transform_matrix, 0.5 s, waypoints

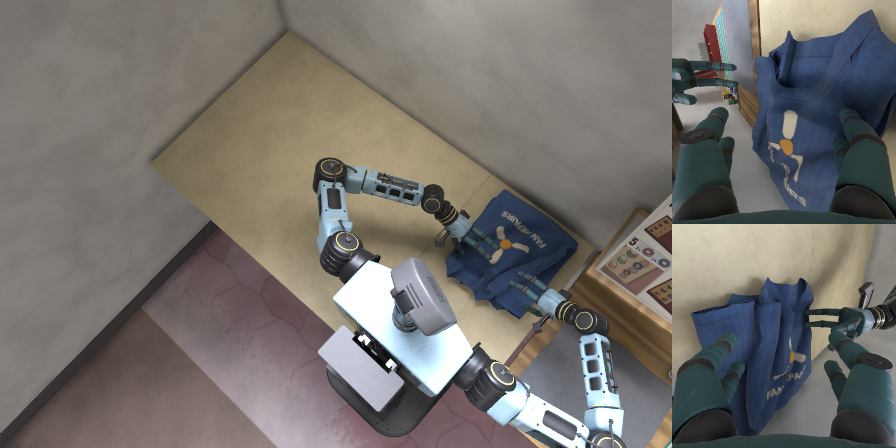R 376 -168 147, 2 75 -66, 2 66 75, 94, tips 19 -55 131, 19 55 132, -19 55 132, -19 -55 132. L 402 9 103, 4 -82 -57, -3 57 -82, 112, tips 19 66 131, 19 -66 131, -19 -66 131, -19 66 131. Base. Camera -130 -108 1700, 18 29 -94, 69 -72 -9
right matrix: -1.000 0.016 0.017 0.376 0.024 0.665 0.747 -0.168 0.000 0.747 -0.665 0.147; gripper: 0.094; thumb: 0.019 -0.055 0.131; index: 0.019 0.055 0.132; middle: -0.019 0.055 0.132; ring: -0.019 -0.055 0.132
left matrix: -0.999 -0.033 0.043 0.402 -0.054 0.573 -0.818 0.009 0.002 -0.819 -0.574 0.103; gripper: 0.112; thumb: 0.019 0.066 0.131; index: 0.019 -0.066 0.131; middle: -0.019 -0.066 0.131; ring: -0.019 0.066 0.131
base: 0.000 0.000 0.000

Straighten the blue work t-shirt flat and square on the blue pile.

right matrix: -0.994 0.086 0.064 0.380 0.107 0.804 0.585 -0.156 -0.001 0.588 -0.809 0.145; gripper: 0.075; thumb: 0.019 -0.049 0.131; index: 0.019 0.049 0.131; middle: -0.019 0.051 0.131; ring: -0.019 -0.050 0.131
left matrix: -0.999 -0.033 0.043 0.402 -0.055 0.573 -0.818 0.009 0.002 -0.819 -0.574 0.103; thumb: 0.019 0.067 0.131; ring: -0.019 0.067 0.130
